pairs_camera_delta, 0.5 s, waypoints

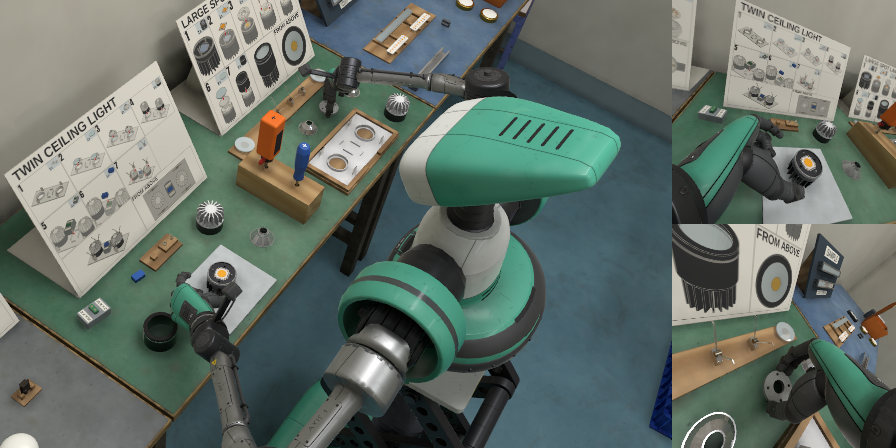R -18 -315 2033, -18 61 77, 2 -79 62, 45, tips 15 10 124, 24 69 126, 7 70 125, -10 41 61, -22 40 56. L -253 122 1540, 21 -20 96, 90 42 -11, 55, tips 15 1 124, 15 -94 125, 6 -44 74, -10 -40 66, -22 -39 59. Base. Camera 1384, 18 -62 -77

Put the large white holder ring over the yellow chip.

R: position x=+2 y=-15 z=-20 rotation rx=+0.2 ry=-0.5 rz=-0.6 grip=-14 thumb thumb_x=+0 thumb_y=+6 thumb_z=+0 index index_x=+0 index_y=-3 index_z=+0 middle middle_x=+0 middle_y=-3 middle_z=-1 ring ring_x=+0 ring_y=+0 ring_z=+0 little little_x=+0 little_y=+0 little_z=+0 | L: position x=+0 y=+0 z=+0 grip=+1 thumb thumb_x=+0 thumb_y=+0 thumb_z=+0 index index_x=+0 index_y=+0 index_z=+0 middle middle_x=+0 middle_y=+0 middle_z=+0 ring ring_x=+0 ring_y=+0 ring_z=+0 little little_x=+0 little_y=+0 little_z=-1
